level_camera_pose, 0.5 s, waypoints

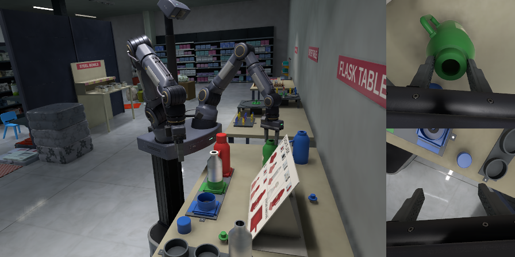R -77 382 898, 0 100 0, 20 0 -98, 84. L 388 505 1281, 0 100 1, -66 -1 75, 49. Base. Camera 690, -2 30 95, 100 6 0
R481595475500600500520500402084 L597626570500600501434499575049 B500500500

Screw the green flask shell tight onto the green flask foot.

R481596475500600500520500402084 L583610564500600501404500527039
